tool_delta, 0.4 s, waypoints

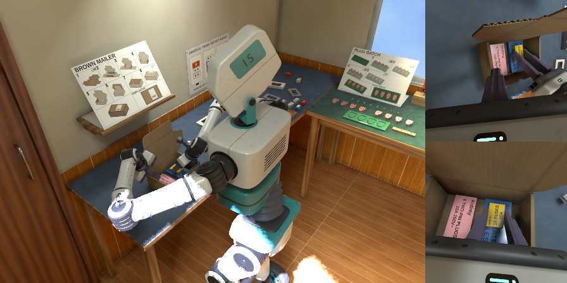R -222 1125 1343, -50 79 36, 59 0 81, 39. L -296 1058 1202, 24 84 48, 51 -53 68, 0. Base. Camera 1167, -2 58 81, 100 4 0

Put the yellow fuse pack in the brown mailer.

R500500501500500500513 L500500500 B500500500
